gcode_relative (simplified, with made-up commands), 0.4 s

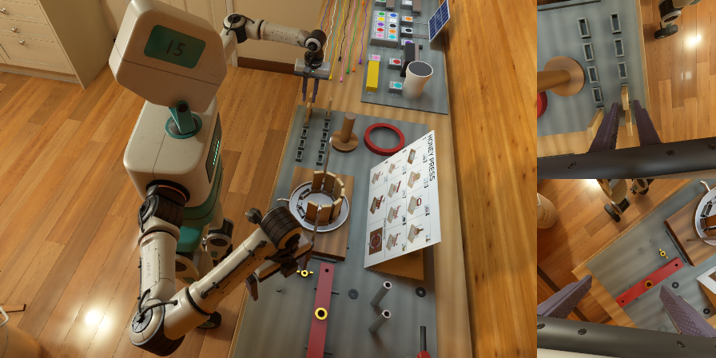R 360 -360 319, 0 0 -100, 79 61 0, 128. L 426 458 166, 0 0 -100, -99 12 0, 27. Base. Camera 365 -685 1178, -5 58 -81, 100 9 0

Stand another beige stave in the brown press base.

T2 G91 G1 X0.0 Y0.4 Z-5.0
